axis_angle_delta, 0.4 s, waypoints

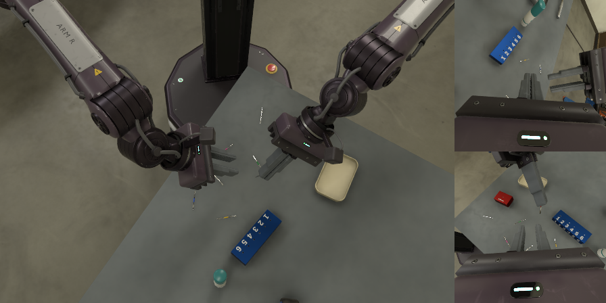R 579 -106 123, 1 71 -71, 100 -1 1, 20. L 606 -37 125, 31 -64 -70, -31 -77 56, 1. Camera 884 -172 933, -38 7 -92, 15 99 2

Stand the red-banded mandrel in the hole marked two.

right position: -0.9 -2.4 1.5; rotation: -0.83 -0.55 -0.06 0.2
left position: 4.0 -0.6 -1.0; rotation: 0.50 -0.33 -0.80 26.7; gripper: 0.0
